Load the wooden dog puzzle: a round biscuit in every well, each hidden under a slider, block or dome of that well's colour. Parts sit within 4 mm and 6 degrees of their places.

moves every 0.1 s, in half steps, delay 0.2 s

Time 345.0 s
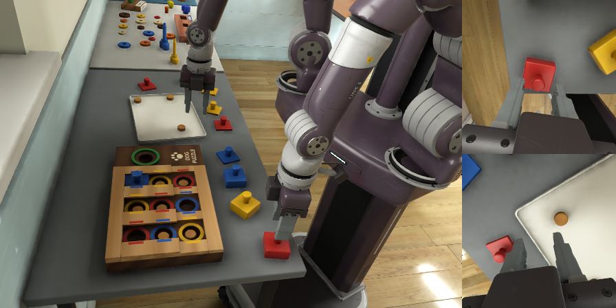C536 R491628481500600498400500503040e520508476 L542629370500600500499500600040e567507377

R514508614502506501500
R514510614502508501500
R516510613503508499500
R515510612503508499500
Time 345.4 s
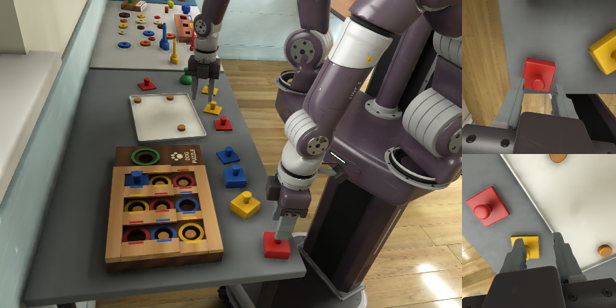C536 R494631505499600499400500508040e521511491 L542629370500600500499500600040e567507377

R515510612503508499500
R515508607504508500500
R511506589504506500500
R511504566503504499500
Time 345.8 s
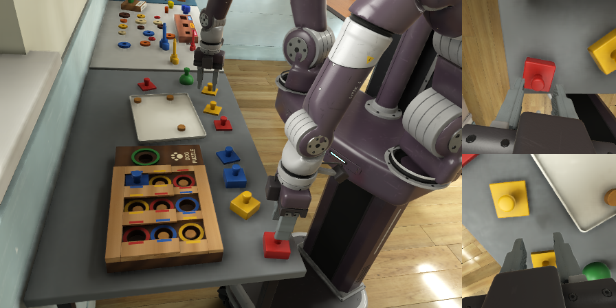C536 R497633529500600498401500514040e523516505 L542629370500600500499500600040e567507377

R506502538
R503500515
hold
hold
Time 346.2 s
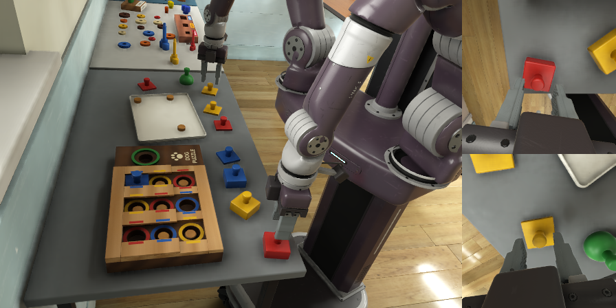C536 R499634544500600499401500517040e524520513 L542629371500600500499500600040e567507377

R500498500
hold
R502500501
R503508499
R504516498
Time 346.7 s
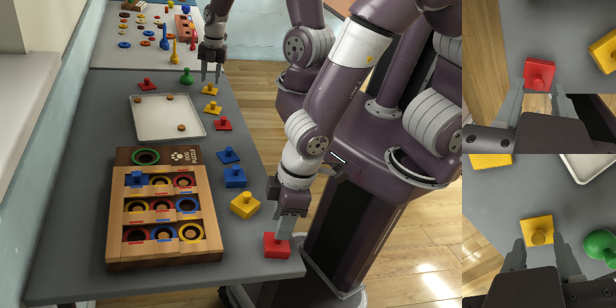C536 R499634545500600500401500517040e524520513 L542629370500600500499500600040e567507377

R501522498
R501522498
R501516498
R503508499
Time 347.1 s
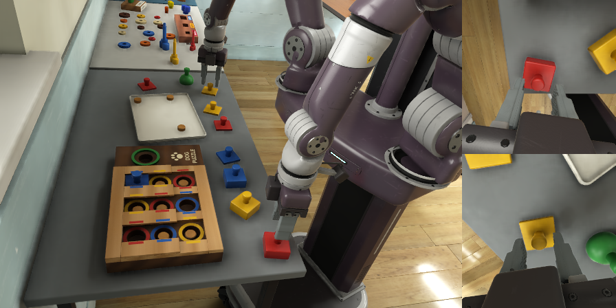C536 R499638545500600500401500517040e523523515 L542629370500600500499500600040e567507377

hold
hold
R501498498500500500470
hold
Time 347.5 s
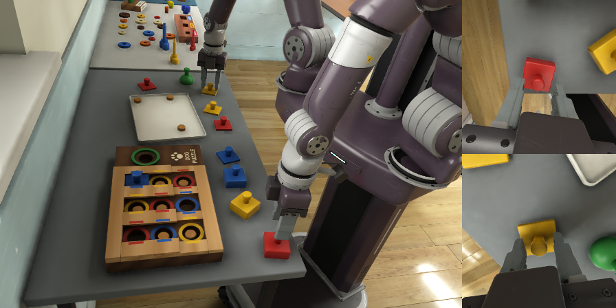C536 R500640545500600500401500517040e522525516 L542629370500600500499500600040e567507377

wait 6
R501498498
hold
hold
R501494498
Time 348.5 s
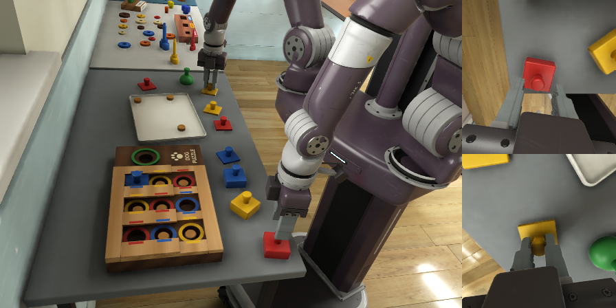C536 R499640545500600500401500517019e522525516 L542629370500600500499500600040e567507377

R501486498
R502470497
R502452492
R500440475500498500500
R498436455
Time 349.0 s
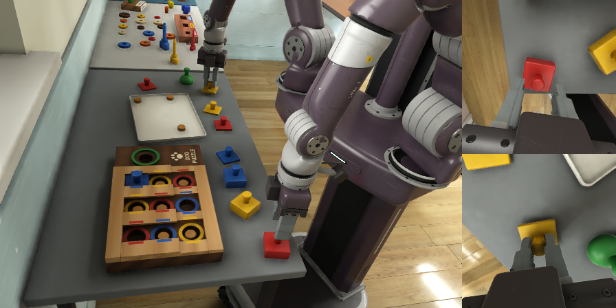C536 R499637544500600500401500517019e523522514 L542629371500600500499500600040e567507377

R497448429500496500500
R496462406500492500500
R494480393500490500500
R494492389500490500500
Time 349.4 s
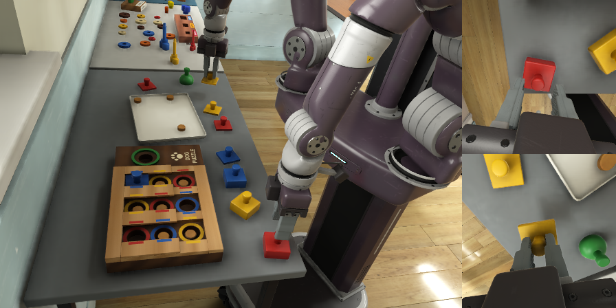C536 R499625535500600501401500515019e527512504 L542629370500600500499500600040e567507377

R494498389500492500500
R496500390500492500500
R495498391500492500500
R496498390497490501500
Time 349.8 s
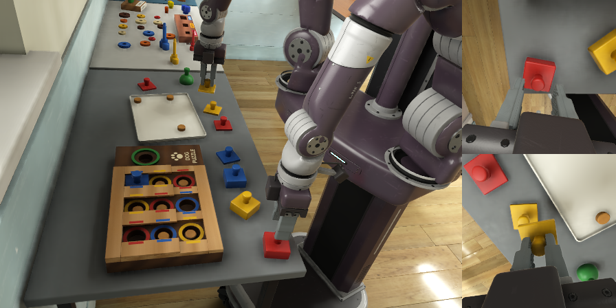C536 R497623512500600503400499508019e527506490 L542629370500600500499500600040e567507377

R494500389497490501500
R494500389500492500500
R496500390500492500500
R495500391497492501500
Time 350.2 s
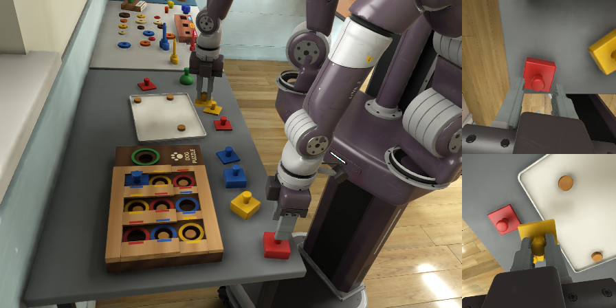C536 R495623488499600504400499501019e527504477 L542629370500600500499500600040e567507377

R493500390497490501500
R493500390500490500500
R494500389500492500500
R494500389498492499500
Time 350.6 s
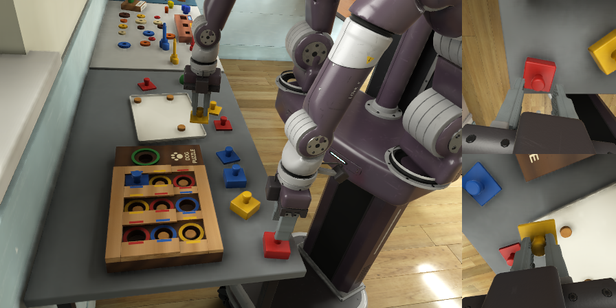C536 R493623464499600505400499495019e526504465 L542629370500600500499500600040e567507377

R493500390498492499500
R493500390499490502500
R494502389499490502500
R495506391498492499500
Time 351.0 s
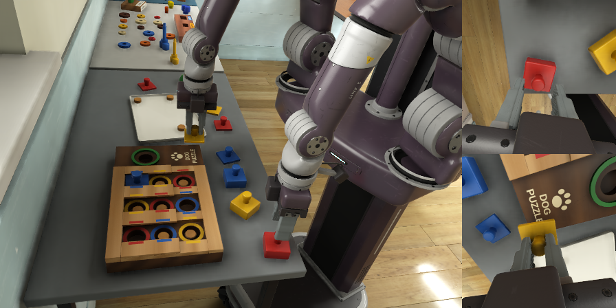C536 R492623440499600506401500489019e525506452 L542629370500600500499500600040e567507377

R493514399498492499500
R494520414500494500500
R497516441499496502500
R499510469
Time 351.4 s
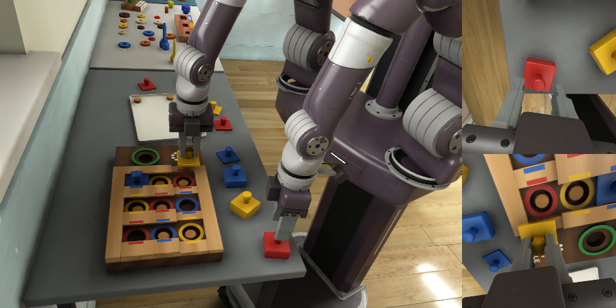C536 R490624417498600507402500482019e523512439 L542629370500600500499500600040e567507377

R501504489
hold
hold
hold
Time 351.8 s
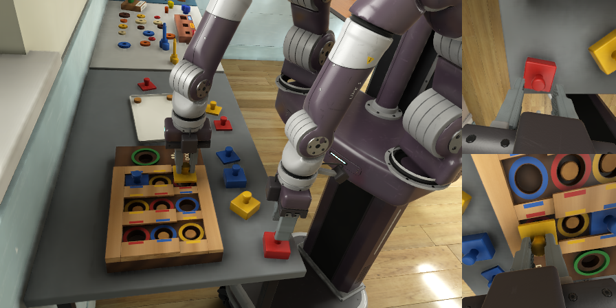C536 R489627409498600506402499480019e522515434 L542629370500600500499500600040e567507377

hold
hold
R501498503
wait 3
R502500501500498500500
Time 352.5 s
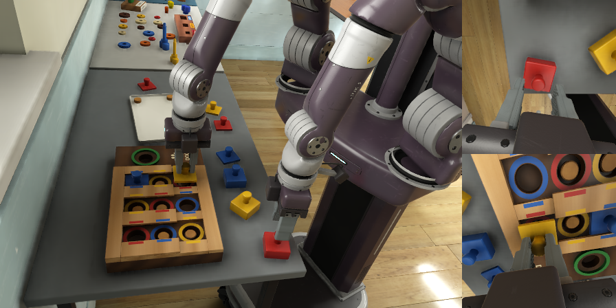C536 R489627409498600506402499480019e522515434 L542629370500600500499500600040e567507377

R502506501498498499500
R500508500
R498508499
R499508497
R499508497
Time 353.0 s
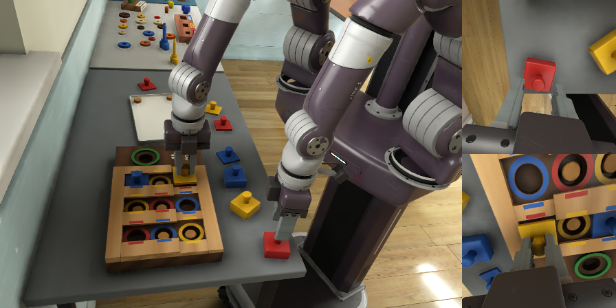C536 R489629409498600506402499479019e521516433 L542629370500600500499500600040e567507377

R501508498496500500500
R502508501491500500500
R502506504489500499500
R501504503492500498500
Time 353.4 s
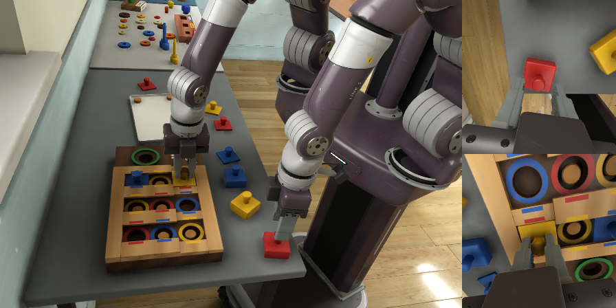C536 R489631408499600503402499480019e520517433 L542629370500600500499500600040e567507377

R499502502
R496500500
R496498500
R497498501
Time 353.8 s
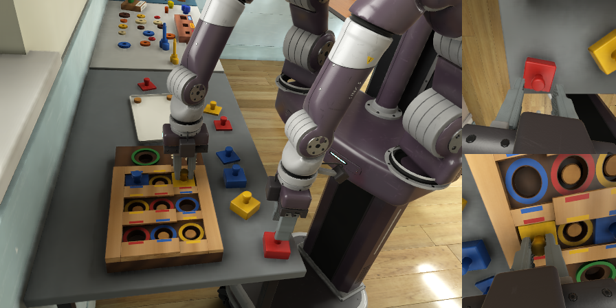C536 R488632409500600499402499479019e519518434 L542629370500600500499500600040e567507377

hold
hold
R496498500
R488498498 L502500501
R472498493 L502510501
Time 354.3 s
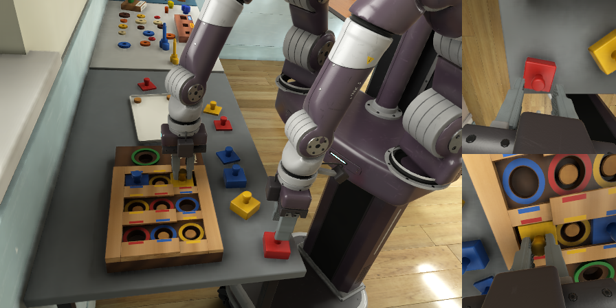C536 R488632409500600499402499479019e519518434 L542629370500600500499500600040e567507377

R457498491 L504522500
R453498489 L504530500
R459498491 L502530501
R477498496499500502500 L502520501
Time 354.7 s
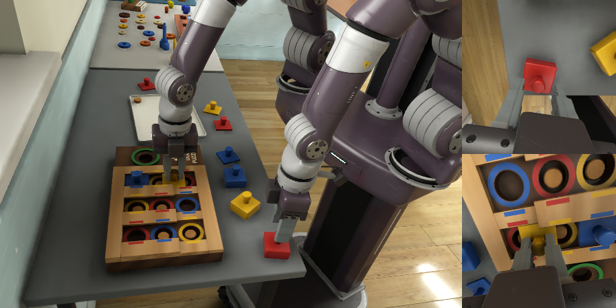C536 R481632407500600499402500479019e515520434 L542631370500600500499500600040e565509377

R491498500 L502508501
L502502501
R500498500
hold
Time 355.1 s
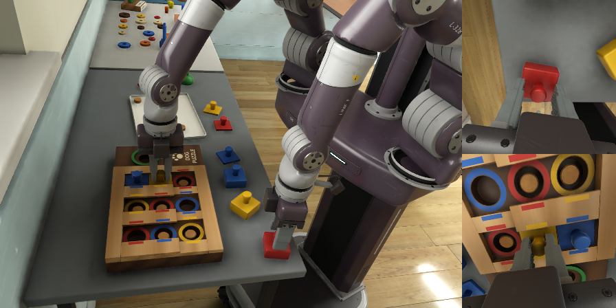C536 R475632406499600499402499479019e512522434 L542636370500600500499500600040e562512376

R502498501500500500513 L500498500500500500470
R502498501
L502500501
hold
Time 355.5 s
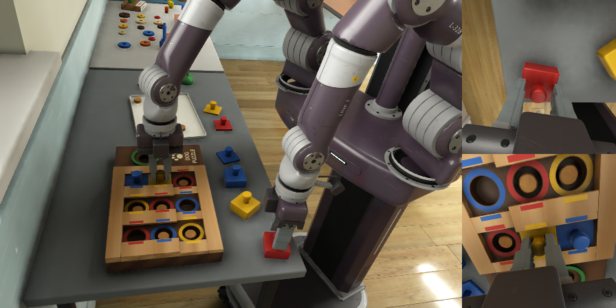C536 R475632406499600499402499479028e512522434 L542636370500600500499500600022e562512376

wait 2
R502492501 L502498501
R502484501 L502494501
R502474501 L502482501
R501468503 L499470502500502500500
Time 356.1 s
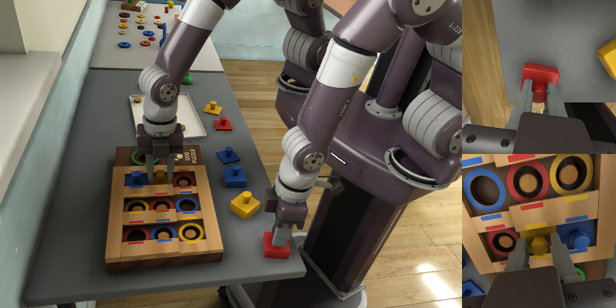C536 R475631406499600499402499479032e513522434 L542636370500600500499500600020e562512376

R500476516 L491458508501508498500
R499488534 L481450517501516498500
R495496566 L466450527500526500500
R495498594 L455456534498534499500
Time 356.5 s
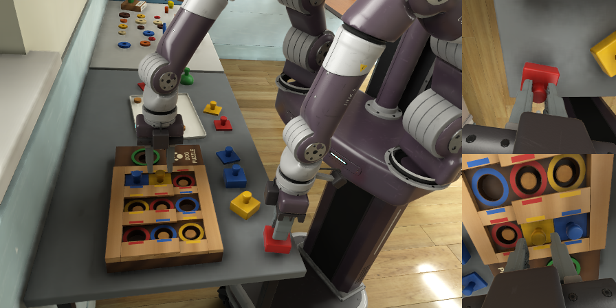C536 R475626407499600499402499479032e514518436 L541631371500600500502500600020e565508377

R493502606 L452468537498538499500
R492506611 L451480539500538500500
R492508611 L449490538501538498500
R492512611 L450494536500538500500
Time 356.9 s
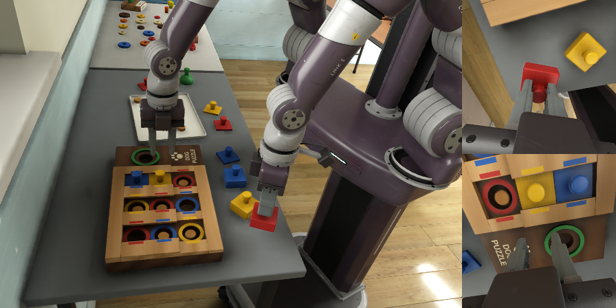C536 R474626425499600498402499479032e513515446 L532621378501600499526501597020e567505383

R492514611 L452498537500538500500
R494516612 L452498537498538499500
R492516611 L452500537498538499500
R493516609503500499500 L450500536500538500500
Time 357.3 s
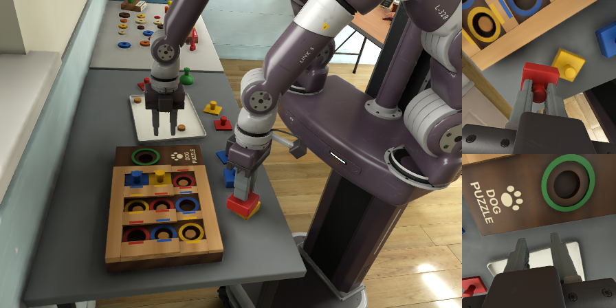C536 R472629449499600498402499479032e511514458 L521620386502600498552501585020e562507387

R493516609 L450498536500538500500
R491516610 L452498537500538500500
R492516611 L453498538500536500500
R492516611 L452498537500536500500
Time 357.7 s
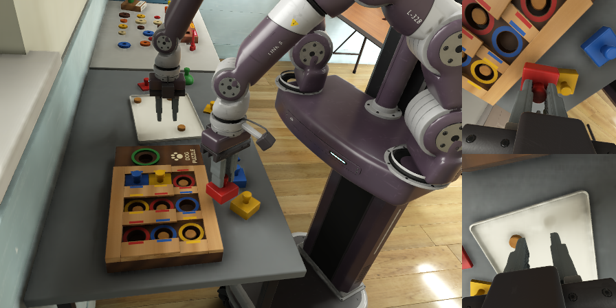C536 R470633474500600499402500479032e507517472 L509620394503600496575501566020e555512392

R492516611 L452500537500538500500
R491514610 L451500534500538500500
R492512608 L454504532500534500500
R492508603 L464510528500530500500
